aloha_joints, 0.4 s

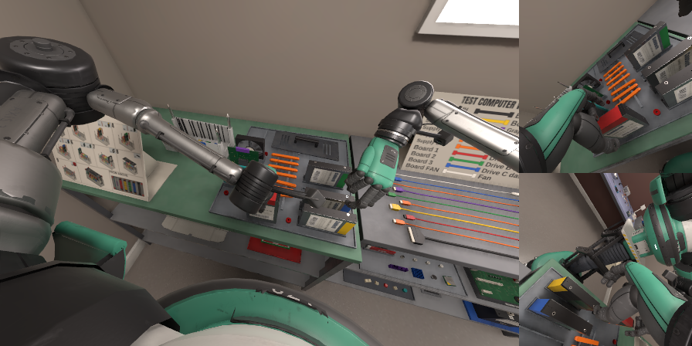R joints 74 43 -74 93 118 -106 -133, 378 -127 202, -2 33 -94, -100 -3 1, 44, tips 15 17 124, 23 76 126, 7 77 126, -10 40 66, -21 39 60. L joints 99 40 -115 140 43 -90 110, 337 86 156, 1 9 -100, -100 -9 -2, 49, tips 15 -6 124, 15 -96 126, 6 -43 74, -10 -41 64, -22 -40 58. Torso joints 360. Base. Head 17 49. Camera 87 22 563, 61 19 -77, 28 -96 -1
[1.726, 0.691, -2.001, 2.445, 0.750, -1.571, 1.925, 0.51, 0.015, -0.006, 0.124, 0.015, -0.096, 0.126, 0.006, -0.043, 0.074, -0.010, -0.041, 0.064, -0.022, -0.040, 0.058, 1.298, 0.745, -1.297, 1.620, 2.060, -1.858, -2.317, 0.46, 0.015, 0.017, 0.124, 0.023, 0.076, 0.126, 0.007, 0.077, 0.126, -0.010, 0.040, 0.066, -0.021, 0.039, 0.060, 0.360, 0.000, 0.000, 0.000, 0.288, 0.849]

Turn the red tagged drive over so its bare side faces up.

[1.852, 0.848, -1.948, 2.475, 0.877, -1.519, 1.766, 0.30, 0.015, -0.021, 0.124, 0.015, -0.082, 0.126, 0.007, -0.044, 0.074, -0.010, -0.040, 0.066, -0.021, -0.039, 0.060, 1.296, 0.565, -1.310, 1.616, 2.042, -1.779, -2.182, 0.46, 0.015, 0.016, 0.124, 0.023, 0.076, 0.126, 0.007, 0.077, 0.126, -0.010, 0.040, 0.066, -0.021, 0.039, 0.060, 0.359, 0.000, 0.000, 0.000, 0.287, 0.847]
